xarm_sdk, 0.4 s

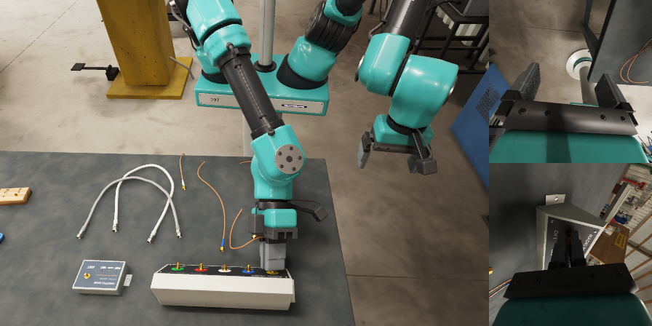R 788 92 66, 81 9 -58, 48 48 74, 8. L 566 314 149, 0 0 -100, 0 -100 0, 94. Camera 1048 82 633, -67 -10 -74, -14 99 -1
right.set_servo_cartesian([787.5, 92.5, 65.5, 128.4, 20.3, 111.7])
right.set_gripper_position(69)
left.set_servo_cartesian([565.9, 314.5, 149.0, 180.0, 0.0, 0.0])
left.set_gripper_position(850)

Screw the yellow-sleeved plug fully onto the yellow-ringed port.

right.set_servo_cartesian([788.5, 92.7, 66.5, 126.4, -12.4, 87.0])
right.set_gripper_position(0)
